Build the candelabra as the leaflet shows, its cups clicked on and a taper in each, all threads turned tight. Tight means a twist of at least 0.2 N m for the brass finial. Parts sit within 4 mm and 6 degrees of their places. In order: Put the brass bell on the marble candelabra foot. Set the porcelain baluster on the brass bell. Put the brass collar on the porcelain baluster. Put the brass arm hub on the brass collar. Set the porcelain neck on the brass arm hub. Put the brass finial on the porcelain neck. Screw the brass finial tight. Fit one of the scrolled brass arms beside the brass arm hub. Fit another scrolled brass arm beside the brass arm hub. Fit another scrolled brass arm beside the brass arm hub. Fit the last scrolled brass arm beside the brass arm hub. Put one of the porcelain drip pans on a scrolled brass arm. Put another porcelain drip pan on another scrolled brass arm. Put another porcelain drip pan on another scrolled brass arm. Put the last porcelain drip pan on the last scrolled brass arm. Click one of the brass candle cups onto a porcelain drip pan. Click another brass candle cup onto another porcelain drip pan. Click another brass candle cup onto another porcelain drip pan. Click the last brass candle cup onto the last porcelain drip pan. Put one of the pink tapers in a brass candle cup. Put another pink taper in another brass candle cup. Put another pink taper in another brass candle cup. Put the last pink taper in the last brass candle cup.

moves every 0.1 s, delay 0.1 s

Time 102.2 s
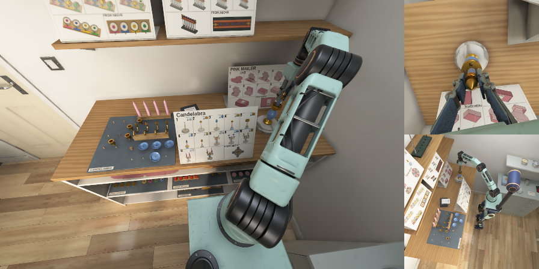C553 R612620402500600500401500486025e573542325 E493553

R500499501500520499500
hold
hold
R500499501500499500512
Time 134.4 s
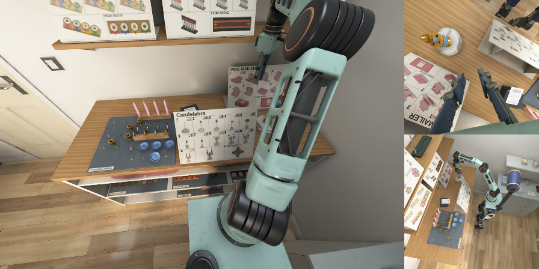C553 R567589401503600497436500423032e553522317 E493553

R449486498499482499500
R448486498498482499500
R450487498499482499500e486497500
R450491498499482500500
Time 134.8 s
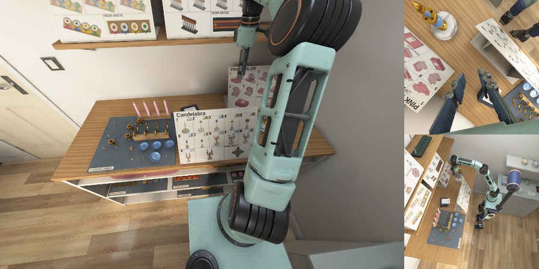C553 R545583401506600497460500408032e544519315 E493553

R450495496499482500500
R449499496500481499500
R449502495500482499500
R448505494500482499500
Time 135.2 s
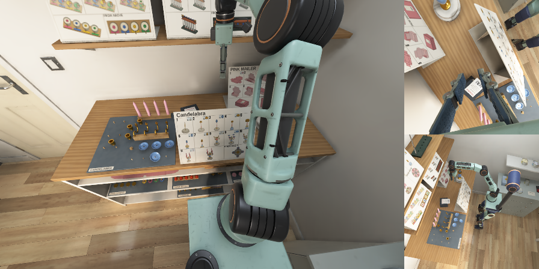C553 R522581399509600498488499401032e537518315 E493553

R450509494500482499500
R450513493500481500500
R450516493500481500500
R451518493500482499500e486505506
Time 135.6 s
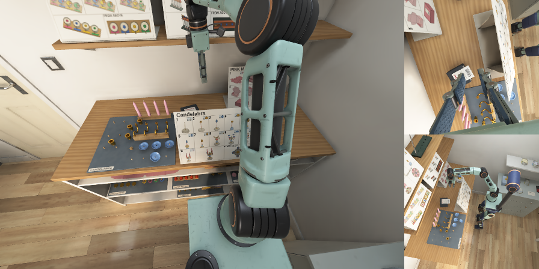C553 R500586396510599501516499401032e529517315 E493553

R453520493500482499500e487506506
R454523492501482499500e486506505
R456525491501482499500
R457527491501482500500
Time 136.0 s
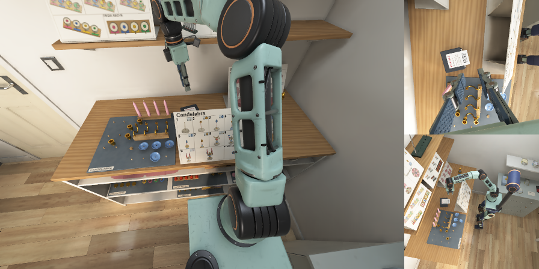C553 R479595393512599504542499409032e522520318 E493553

R457529491501482500500
R456529491501481500500
R456529491501481500500
R457530491501482500500
